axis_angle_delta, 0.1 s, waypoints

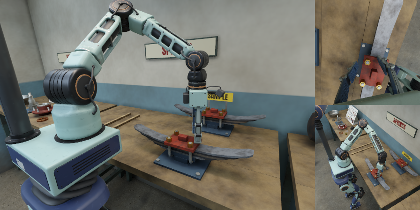R 341 -268 123, 0 0 -100, -89 -45 0, 70. Base. Camera -233 -484 431, 79 54 -29, 55 -83 -6

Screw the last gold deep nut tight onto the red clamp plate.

position: 0.0 0.0 0.2; rotation: 0.33 0.72 -0.62 0.1; gripper: 6.9
base: 0.0 -0.1 0.0
